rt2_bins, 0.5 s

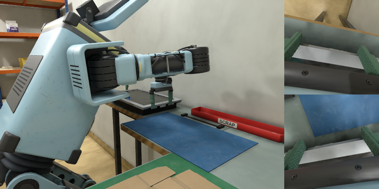R 491 -75 52, -1 -6 -100, -100 7 1, 110. L 527 403 52, 1 5 -100, 100 -7 0, 110. Base. Camera -221 -806 332, 61 77 -22, 78 -62 -2

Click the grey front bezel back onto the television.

0 127 109 132 128 128 128 0 129 148 133 128 128 128 0 128 128 128
